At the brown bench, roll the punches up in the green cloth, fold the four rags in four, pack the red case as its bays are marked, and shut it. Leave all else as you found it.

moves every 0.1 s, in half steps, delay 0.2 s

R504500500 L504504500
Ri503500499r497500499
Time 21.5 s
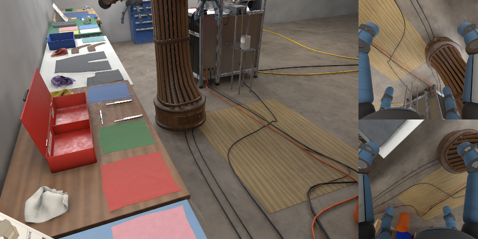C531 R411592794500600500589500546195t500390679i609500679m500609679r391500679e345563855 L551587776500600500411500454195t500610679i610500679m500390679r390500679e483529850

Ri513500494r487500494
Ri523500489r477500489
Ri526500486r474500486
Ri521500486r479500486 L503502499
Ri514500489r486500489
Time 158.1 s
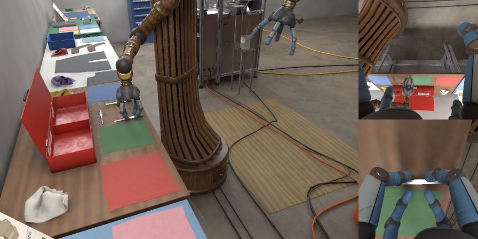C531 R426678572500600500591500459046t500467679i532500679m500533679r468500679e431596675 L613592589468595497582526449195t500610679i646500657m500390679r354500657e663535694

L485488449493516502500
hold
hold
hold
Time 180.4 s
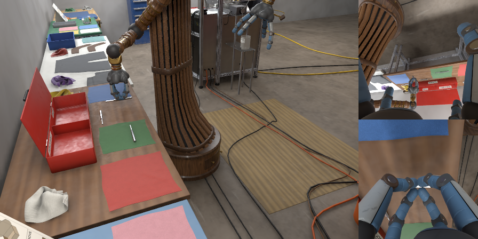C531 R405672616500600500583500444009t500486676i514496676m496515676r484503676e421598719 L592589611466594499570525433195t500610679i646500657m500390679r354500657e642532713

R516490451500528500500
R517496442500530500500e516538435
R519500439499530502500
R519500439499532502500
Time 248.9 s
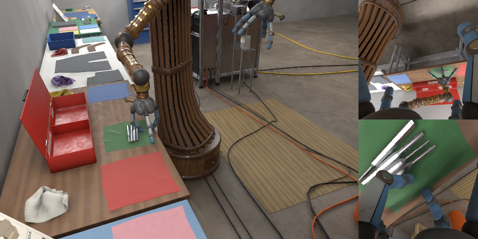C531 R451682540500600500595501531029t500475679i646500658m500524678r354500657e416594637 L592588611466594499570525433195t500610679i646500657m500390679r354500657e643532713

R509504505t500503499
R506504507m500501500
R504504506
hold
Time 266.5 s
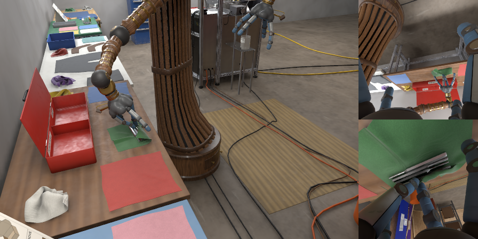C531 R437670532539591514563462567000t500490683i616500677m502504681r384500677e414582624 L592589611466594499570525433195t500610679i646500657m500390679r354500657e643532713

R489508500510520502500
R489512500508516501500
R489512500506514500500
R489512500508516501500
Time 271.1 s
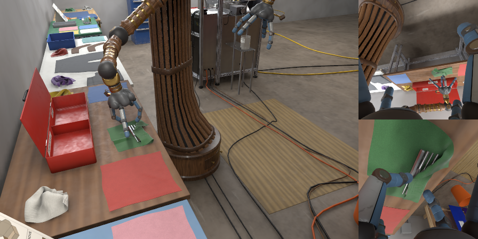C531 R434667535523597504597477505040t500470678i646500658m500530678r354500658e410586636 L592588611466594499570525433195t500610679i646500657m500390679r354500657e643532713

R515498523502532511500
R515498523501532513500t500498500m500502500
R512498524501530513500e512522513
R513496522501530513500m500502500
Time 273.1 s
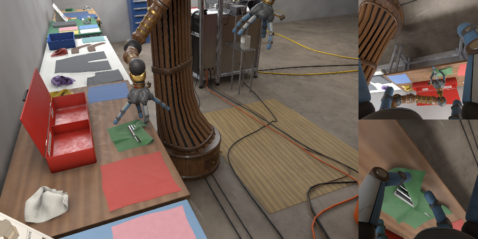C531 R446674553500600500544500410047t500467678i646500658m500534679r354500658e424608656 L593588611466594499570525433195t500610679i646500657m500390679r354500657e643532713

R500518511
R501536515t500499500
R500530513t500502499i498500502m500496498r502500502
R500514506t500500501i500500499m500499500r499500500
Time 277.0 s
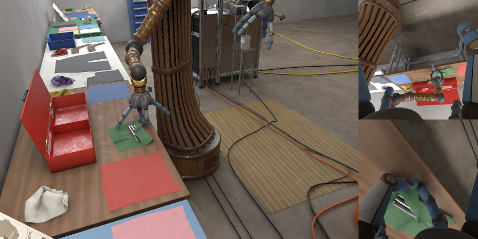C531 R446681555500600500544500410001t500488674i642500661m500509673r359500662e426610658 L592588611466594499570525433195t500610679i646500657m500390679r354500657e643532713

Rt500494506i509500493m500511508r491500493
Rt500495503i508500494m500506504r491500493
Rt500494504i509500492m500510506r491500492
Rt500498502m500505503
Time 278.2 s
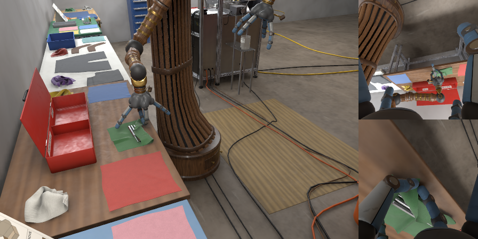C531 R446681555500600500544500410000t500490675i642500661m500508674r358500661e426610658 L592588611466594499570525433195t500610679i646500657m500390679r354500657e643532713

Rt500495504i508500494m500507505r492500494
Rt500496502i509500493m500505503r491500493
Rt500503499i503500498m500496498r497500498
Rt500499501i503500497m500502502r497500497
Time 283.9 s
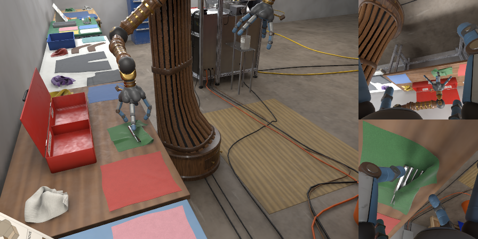C531 R437672550504600494599497514081t500450679i646500657m500550679r354500658e406589654 L592588611466594499570525433195t500610679i646500657m500390679r354500657e643532713

R493500497497468503500t500498500m500502500e505504493
R494502498497466501500t500498500m500503500e510514495
R494502498497466501500t500497500
R494506498497468503500t500498500
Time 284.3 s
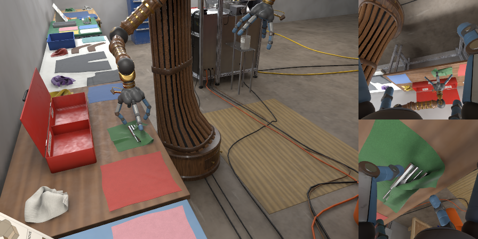C531 R436672548504600495593498536086t500447679i646500657m500553679r354500658e407590653 L593589611466594499570525433195t500610679i646500657m500390679r354500657e643532713

R496528499499480502500
R499548502
R501538503
R501516503
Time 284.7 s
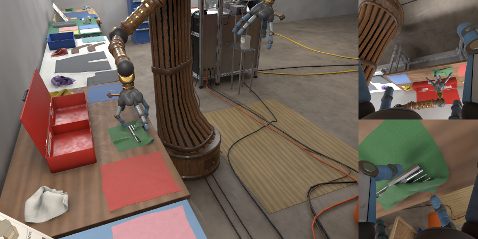C531 R435676547504600495581500559092t500444679i646500657m500555679r354500657e407590652 L592588611466594499570525433195t500610679i646500657m500390679r354500657e643533713

R499504502
R499502504
R500502504
R505502504
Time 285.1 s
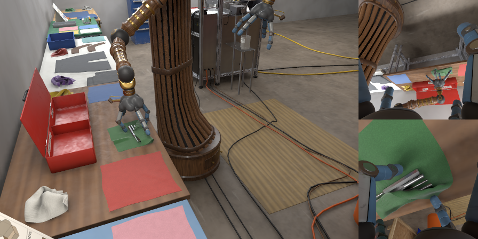C531 R435682547504600495581499559091t500444679i646500657m500555679r354500658e408591651 L592589611466594499570525433195t500610679i646500657m500390679r354500657e643533713

R507500505e509510499
R509500505e509510499
R511500506m500502501e507506498
R511500506e505502498
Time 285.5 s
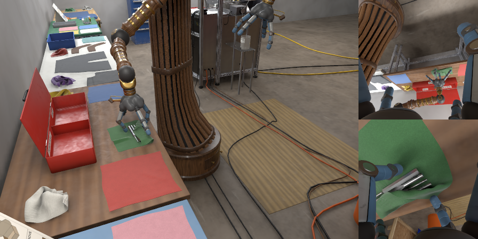C531 R436682548504600495581500558091t500444679i646500657m500555678r354500658e409592652 L592588611466594499570525433195t500610679i646500657m500390679r354500657e643533713

R511500506t500501500
R511502506
R511502506m500503501
R509502505
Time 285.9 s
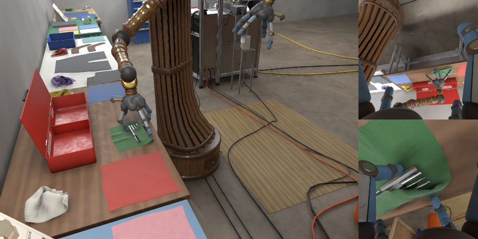C531 R437682548504600495581500558091t500444679i646500657m500555679r354500657e409593652 L592588611466594499570525433195t500610679i646500657m500390679r354500657e643532713

R509502504
R511502504t500502500
R511502506t500502499m500504501
R511502506
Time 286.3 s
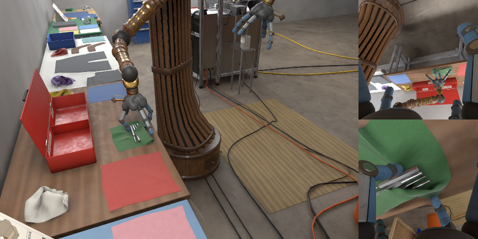C531 R439682549504600495581500558092t500443679i646500657m500555679r354500658e410593652 L592588611466594499570525433195t500610679i646500657m500390679r354500657e643532713

Rt500502499
Rt500502500
Rm500505501
hold
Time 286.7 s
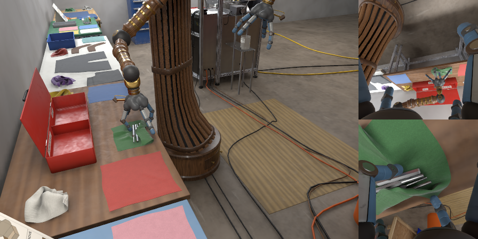C531 R441682549504600495581499558091t500444678i646500657m500555679r354500658e410593652 L592589611466594499570525433195t500610679i646500657m500390679r354500657e643532713

R502500505499500504500
R504496506496500511500t500501500
R506492507490502520500
R508488507488502526500
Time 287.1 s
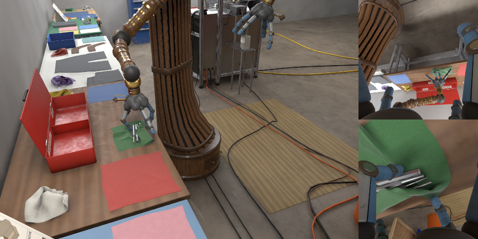C531 R441681549503600494581501558091t500445679i646500657m500556679r354500658e410593652 L592588611466594499570525433195t500610679i646500657m500390679r354500657e643532713

R508488507490500526500t500499500
R507492505493500519500m500503501
R507496505496502509500
R508498507498502506500
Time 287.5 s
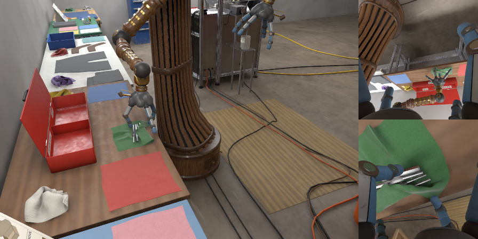C531 R442679550486598488580519557092t500445679i646500657m500557679r354500658e410593653 L593588611466594499570525433195t500610679i646500657m500390679r354500657e643532713

R508500507
R510500508497502503500m500502500
R511498506497502503500
R509498505499500504500
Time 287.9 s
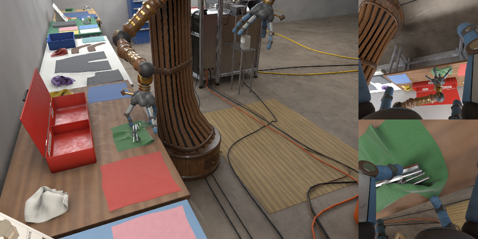C531 R443678550482598486580522556092t500445679i646500657m500556679r354500658e410594653 L592588611466594499570525433195t500610679i646500657m500390679r354500657e643532713

R508496507498502506500t500502500m500499501
R511488511496506509500i499500501m500497500r501500501
R515480512494508515500t500507499i495500504m500490498r505500504
R519474513496510518500t500504500i500500499m500496500r500500499
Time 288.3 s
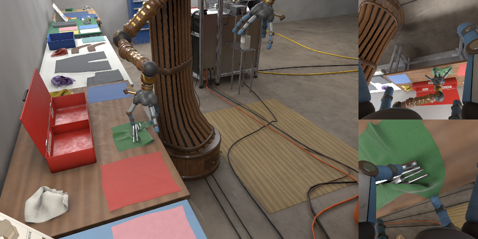C531 R445678551479597485580526554090t500446679i646500657m500556679r354500658e411594653 L592589611466594499570525433195t500610679i646500657m500390679r354500657e643532713

R519474513496510518500t500502500i501500499m500497500r499500499
R523484513494508517500t500506498i498500502m500491498r502500502
R527496514494508515500t500504500i502500499m500496500r498500499
R529502515494508515500t500503501i501500499m500497501
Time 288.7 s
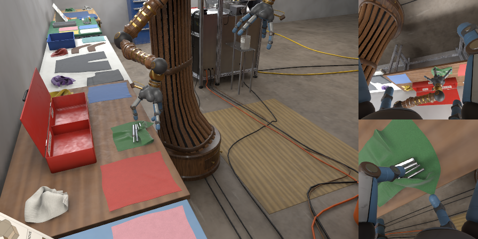C531 R449673553466593483580538547080t500450678i645500658m500550678r355500658e412596650 L593588611466594499570525433195t500610679i646500657m500390679r354500657e643532713

R529502515494508515500t500501502m500498502r498500498
R530502516494506515500t500504501m500496501
R530500516493506514500t500502499m500497499
R530500516493506514500t500508498i497500503m500490497r503500503
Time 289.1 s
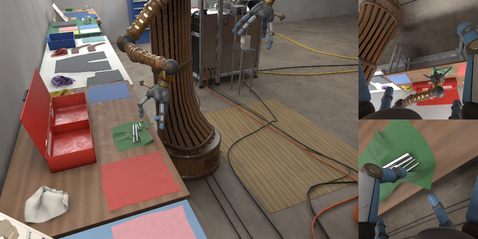C531 R455673556455587482577548541070t500455679i645500658m500544679r354500658e417599647 L592588611466594499570525433195t500610679i646500657m500390679r354500657e643532713

R526504516493508514500t500505500i501500500m500495500r499500500
R517512513493506514500t500503501
R509522510493506514500t500503501i501500499m500498501
R506526507491504512500t500505500m500496500
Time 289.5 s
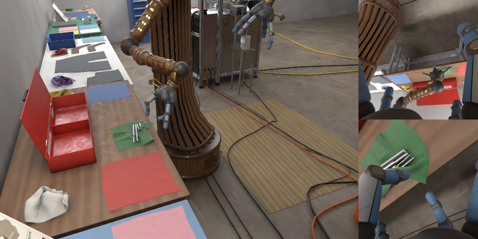C531 R461674559445581479574559534056t500462678i646500658m500537678r355500658e422602644 L593588611466594499570525433195t500610679i646500657m500390679r354500657e643532713

R504526506491504512500t500502499m500497499
R504526506491504512500t500506498i499500500m500491497r501500501
R506524507492504510500t500504500i502500498m500496500r499500499
R502514505495502507500t500502499i502500498m500497499r500500499
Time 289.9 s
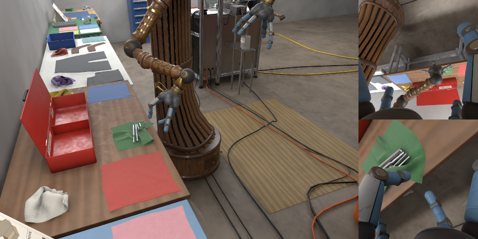C531 R462680559437574477569567527050t500465678i644500660m500534678r355500658e427605642 L592588611466594499570525433195t500610679i646500657m500390679r354500657e643532713

R500504504t500507497i501500499m500490496r503500502
Rt500500501i504500496m500501500r498500498
Rt500504499i502500498m500495498r497500498
Rt500507497i499500500m500490496r499500500
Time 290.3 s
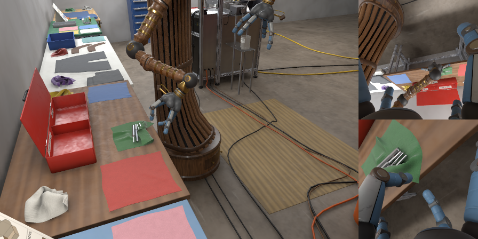C531 R462683560434571476566571525034t500472676i641500662m500526675r361500663e430607641 L593589611466594499570525433195t500610679i646500657m500390679r354500657e643532713

R492498499t500499501i506500495m500503502r495500496
R484500496t500500501i504500496m500500501r499500499
R481502495t500494503i508500493m500508504r496500496
R480502497t500497502m500505503r496500496
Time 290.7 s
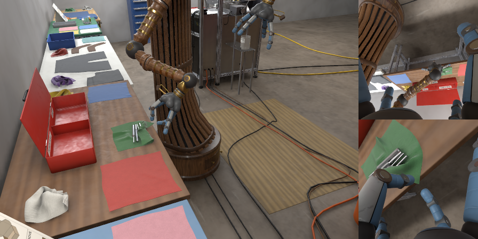C531 R461683560434571476566571525030t500474677i640500663m500524675r358500661e430607641 L593588611466594499570525433195t500610679i646500657m500390679r354500657e643532713

R480500497i505500496
R482500497t500501500i504500496m500500501r496500496
R488496498t500503499m500496499r497500497
R494494500t500502500i502500498m500498500r496500496
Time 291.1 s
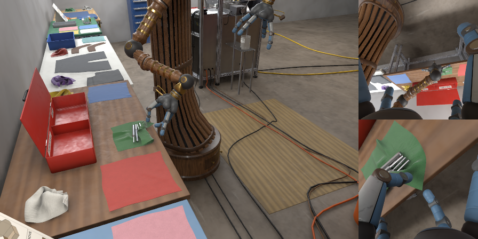C531 R457684558434571476566571525040t500470679i643500660m500529679r358500661e428606642 L592588611466594499570525433195t500610679i646500657m500390679r354500657e643532713

R497492501t500502499i501500499m500496498r496500496
R499490504t500506497i494500505m500491496r499500499
R499490504t500501500i501500500m500501500r495500496
R501492503t500502500i499500501m500498500r496500496
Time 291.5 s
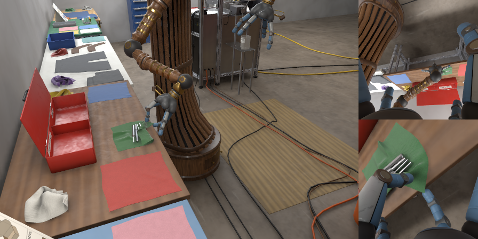C531 R456683558434571476566571525033t500473678i645500658m500526678r359500662e427605642 L593589611466594499570525433195t500610679i646500657m500390679r354500657e643532713

R501492503t500497502i503500497m500503503r494500495
R501490503t500502501m500499502
R501490503t500503501m500498501
R500492504m500496500
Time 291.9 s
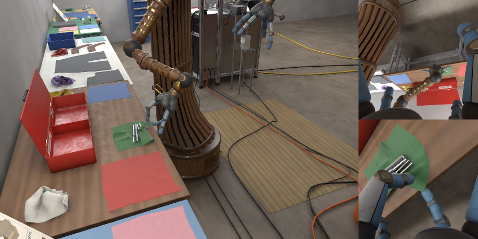C531 R456681558434571476566571525030t500474678i644500659m500524678r358500661e426605642 L592588611466594499570525433195t500610679i646500657m500390679r354500657e643532713

R499492504t500501500m500498499
R497492501t500504498i498500502m500492497r501500500
R496492500t500502500i501500500m500499500r499500499
R496492500t500504498i498500502m500494497r499500499
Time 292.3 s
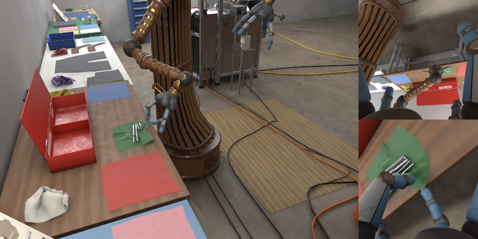C531 R456680558434571476566571525024t500478679i645500657m500521678r355500659e426605642 L592588611466594499570525433195t500610679i646500657m500390679r354500657e643532713

Rt500508496i493500506m500489494r501500501
Rt500499501i500500499m500502501r496500497
Rt500501500i499500500m500498500r498500498
Rt500505497i494500504m500493496r502500501
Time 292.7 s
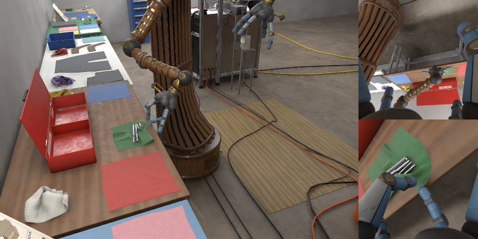C531 R456679558434571476566571525008t500485675i642500661m500512674r358500662e426604642 L592588611466594499570525433195t500610679i646500657m500390679r354500657e643532713

Rt500498501i503500498m500503502r497500497
Rt500501500i501500500m500499500r497500497
Rt500494504i504500497m500509505
Rt500498501i502500498m500503502r495500496
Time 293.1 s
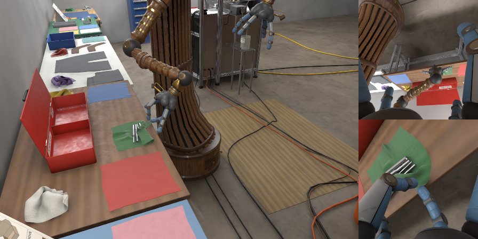C531 R456679558434571476566571525009t500484676i642500660m500512675r361500663e426604642 L592588611466594499570525433195t500610679i646500657m500390679r354500657e643532713

R504498506t500497501m500504502
R510496508i502500498m500502501
R514496507t500495501m500506501r496500496
R516496508t500498501m500504501
